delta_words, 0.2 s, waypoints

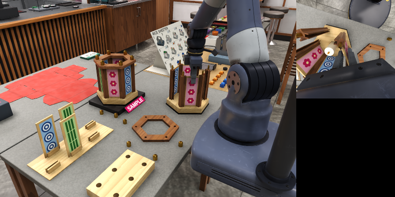R 200 455 972, 1 100 -1, -2 -1 -100, 18. Base. Camera 628, 0 49 87, 100 1 0

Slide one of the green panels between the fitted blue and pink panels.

R right 0 tipaway 0 B500500500
